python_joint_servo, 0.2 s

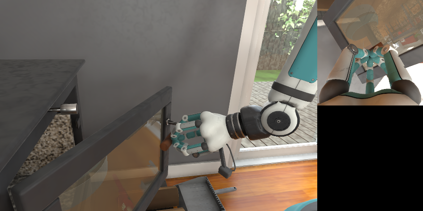R joints -84 49 117 35 -50 -9, 231 609 602, 51 72 -47, 27 39 88, 5, tips 0 -12 141, 10 -4 140, 6 8 140, -6 8 140, -10 -4 140. Torso joints 433. Camera -239 749 901, 91 -17 -38, -17 -98 3
arm.servo_j([-1.469, 0.849, 2.042, 0.602, -0.868, -0.158])
arm.gripper.move(0.005)
arm.move_thumb(0.000, -0.012, 0.141)
arm.move_index(0.010, -0.004, 0.140)
arm.move_middle(0.006, 0.008, 0.140)
arm.move_ring(-0.006, 0.008, 0.140)
arm.move_little(-0.010, -0.004, 0.140)
torso.move(0.433)

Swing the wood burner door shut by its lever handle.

arm.servo_j([-1.363, 0.874, 1.965, 0.365, -0.794, -0.120])
arm.gripper.move(0.008)
arm.move_thumb(0.000, -0.022, 0.146)
arm.move_index(0.021, -0.007, 0.147)
arm.move_middle(0.013, 0.018, 0.147)
arm.move_ring(-0.013, 0.018, 0.147)
arm.move_little(-0.021, -0.007, 0.147)
